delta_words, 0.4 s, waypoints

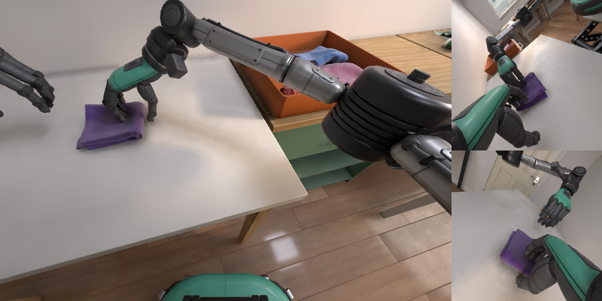R -214 262 296, -23 97 -6, -94 -24 -23, 44, tips 15 18 125, 21 76 125, 4 76 125, -12 77 122, -27 79 109. L -394 198 247, 1 100 0, -97 1 -23, 66, tips 15 -6 124, 21 -88 125, 4 -88 125, -12 -88 121, -27 -88 110. Base. Head 0 32. Camera 1087, 0 80 59, 100 0 0

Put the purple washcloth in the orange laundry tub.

R left 1 down 6 open 1t500500500i500500500m500500500r500500500l500500500 L right 0 close 1t500500500i500500500m500500500l499499500 B500500500
